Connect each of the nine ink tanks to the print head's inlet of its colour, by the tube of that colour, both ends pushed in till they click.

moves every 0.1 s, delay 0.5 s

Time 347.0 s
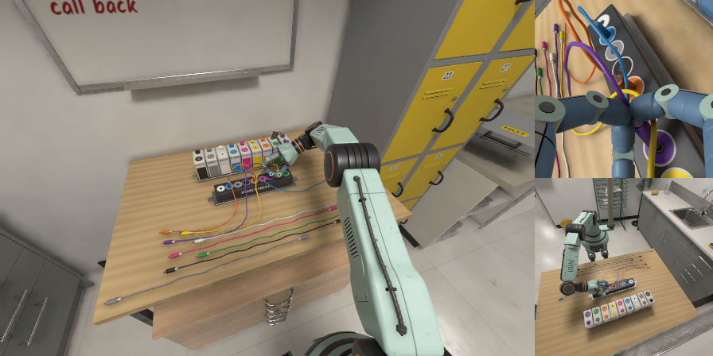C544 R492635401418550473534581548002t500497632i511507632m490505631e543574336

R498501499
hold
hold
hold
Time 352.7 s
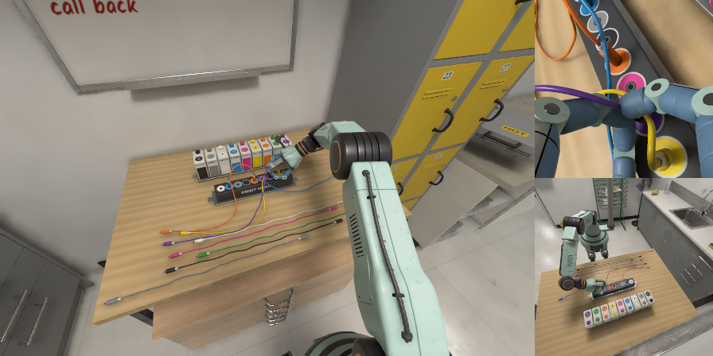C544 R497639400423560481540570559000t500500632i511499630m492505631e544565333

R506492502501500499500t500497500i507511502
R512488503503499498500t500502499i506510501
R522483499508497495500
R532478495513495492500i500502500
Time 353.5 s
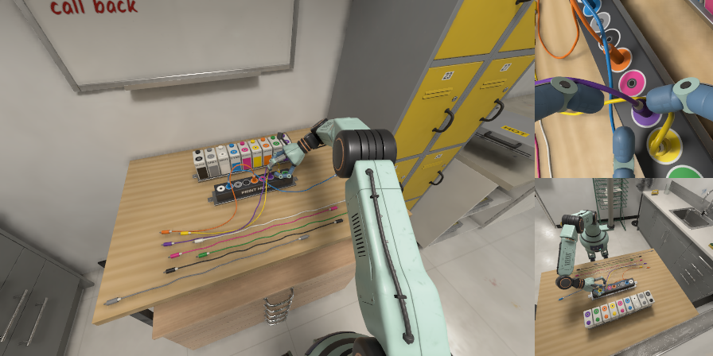C544 R500636401424562482541568561034t500476633i523515633m480511633e545562332

R559499482517480479500i498496500
R558507482514479480500
R557515483511476480500
R556522483508475480500
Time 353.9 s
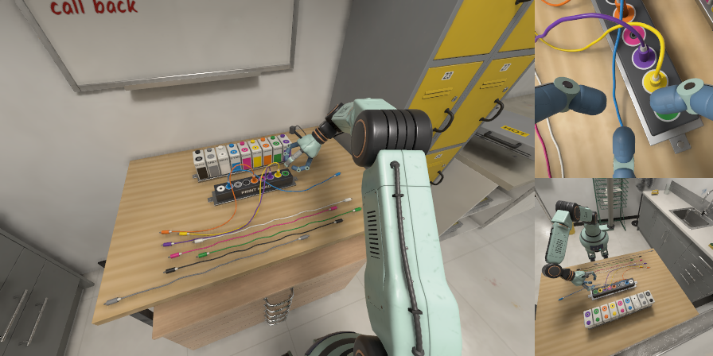C544 R519626398437578491542543580033t500477632i523516633m480511633e549546323

R552527485506474482500
R546529486503475484500
R538527489501479486500
R529523491500484490500
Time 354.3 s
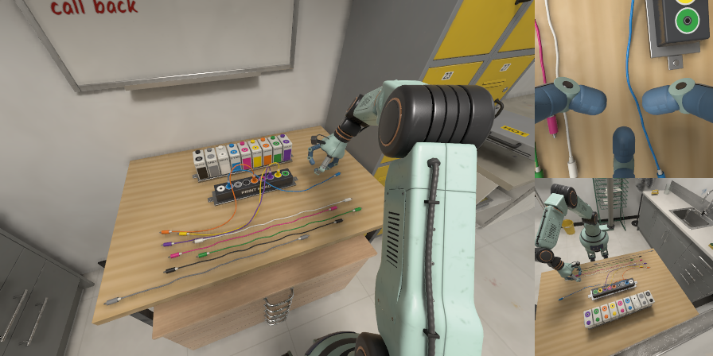C544 R545626391464593500523509597030t500477632i520512633m480511633e552533312

R518516494500490494500
R510509497500495496500
R504504499
hold
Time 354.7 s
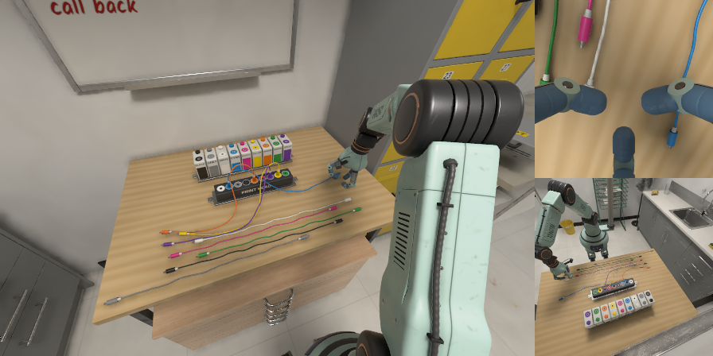C544 R569636384489599501486497599030t500477632i520512633m480511633e555532310

R500501500500500500500
hold
R500500500
R499501500
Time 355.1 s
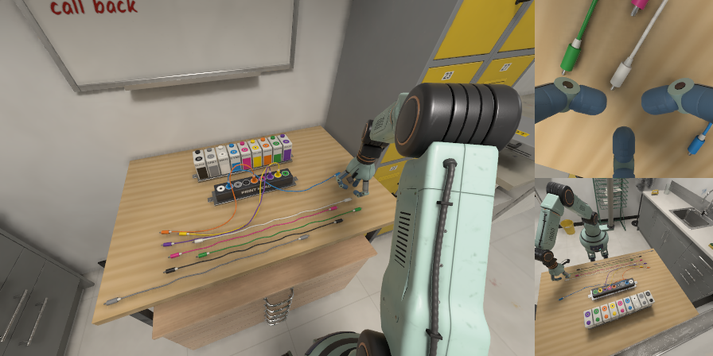C544 R578643381499600500469499595030t500477632i520512633m480511633e557533311

R495507500
R491514500
R488523499
R487528499500501500500
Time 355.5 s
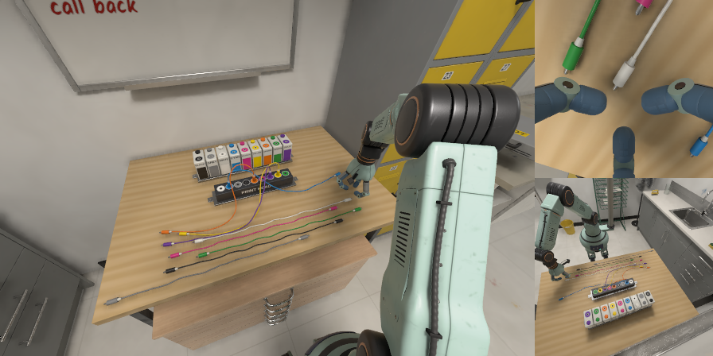C544 R579644381500600500469500595030t500477632i520512633m480511633e557534311

R491524499
R497517500t500505500i495497500m505497500
R499512500t500501500i499499499m501499499
R500509500t500502499i496498498m504498498
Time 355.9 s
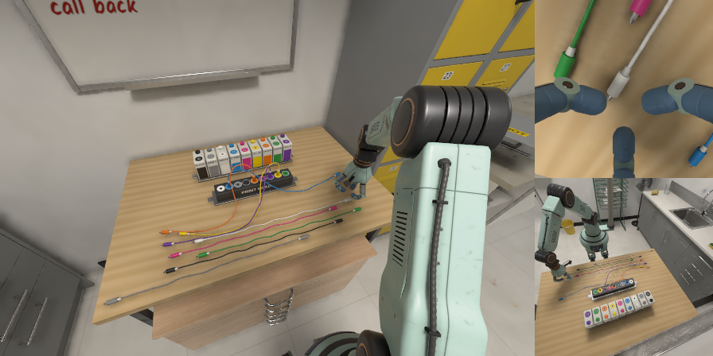C544 R576648381500600500469500595030t500477632i520512633m480511633e557534312

R500505500t500503500i496497500m504498500
R500503500t500509501i497498501
R500502500t500504501i497498501m503498501
R500502500t500504500i496498500m504498500
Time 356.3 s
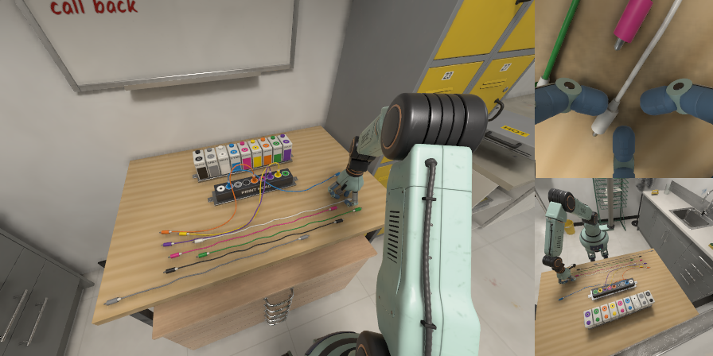C544 R573658381500600500470500595025t500480632i518510633m482510633e556538316

Rt500499499i498499499m501499499
Rt500502499i497498498m503498498
Rt500505497i494497496m506496496
Ri494497496m507496496
